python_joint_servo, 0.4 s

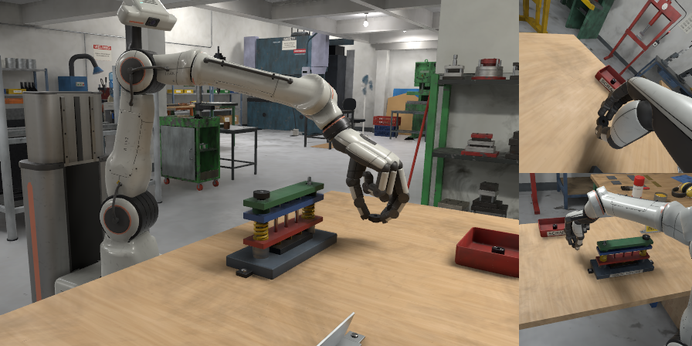R joints -17 2 101 -21 45 3, 639 179 931, 4 1 -100, 99 14 4, 21, tips 22 45 176, 34 87 177, 8 89 177, -14 58 84, -30 58 76. Torso joints 296. Base. Camera 905 -801 1202, -49 85 -19, 86 50 1
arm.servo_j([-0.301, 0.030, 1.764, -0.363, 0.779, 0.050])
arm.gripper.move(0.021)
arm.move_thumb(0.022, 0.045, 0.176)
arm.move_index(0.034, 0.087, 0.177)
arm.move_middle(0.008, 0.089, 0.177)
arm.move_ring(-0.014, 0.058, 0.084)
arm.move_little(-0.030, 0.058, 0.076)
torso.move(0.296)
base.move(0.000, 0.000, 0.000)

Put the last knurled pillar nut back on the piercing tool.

arm.servo_j([-0.264, -0.131, 1.752, -0.363, 0.981, -0.096])
arm.gripper.move(0.006)
arm.move_thumb(0.023, 0.066, 0.169)
arm.move_index(0.032, 0.077, 0.174)
arm.move_middle(0.009, 0.077, 0.172)
arm.move_ring(-0.015, 0.060, 0.081)
arm.move_little(-0.030, 0.059, 0.072)
